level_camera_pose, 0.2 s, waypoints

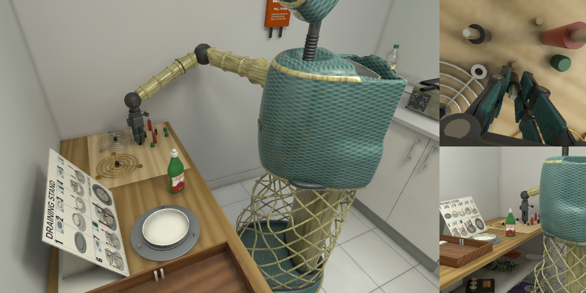R -443 795 1293, 0 100 0, 59 0 -81, 18. Base. Camera 845, 1 55 84, 100 -2 0
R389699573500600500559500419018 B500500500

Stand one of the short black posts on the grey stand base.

R389699573500600500559500419000
